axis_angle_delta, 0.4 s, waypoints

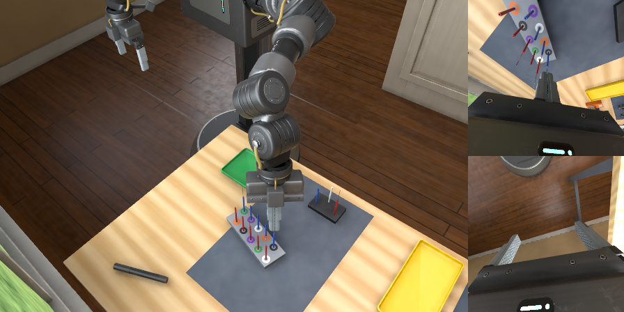R 492 84 194, 0 0 -100, 0 100 0, 110. L 572 720 112, 21 23 -95, -73 68 0, 0. Camera 901 1006 812, -42 -52 -74, -73 68 -5

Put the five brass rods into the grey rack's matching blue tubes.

right position: 0.0 0.0 0.0
left position: 0.0 0.0 -1.2; rotation: 0.09 -0.90 -0.42 0.1; gripper: 1.5
